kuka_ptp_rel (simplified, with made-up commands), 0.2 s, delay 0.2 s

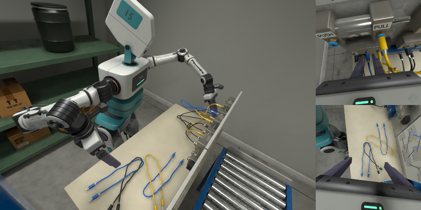R joints 100 112 -66 108 119 -109 -51, 258 -477 254, 22 34 -91, 85 -53 0, 128. L joints 114 29 -119 80 95 -49 36, 673 144 167, 53 -16 -83, -28 -96 1, 29. Torso joints 371. Base. Camera 503 -760 764, -22 78 -59, 92 36 14

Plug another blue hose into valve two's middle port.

R: PTP_REL {A1 -2.31, A2 -1.93, A3 -0.23, A4 1.96, A5 0.91, A6 3.77, A7 1.54}
R: GRIP(91.6)
L: PTP_REL {A1 4.04, A2 2.24, A3 0.13, A4 3.67, A5 1.46, A6 -2.37, A7 0.33}
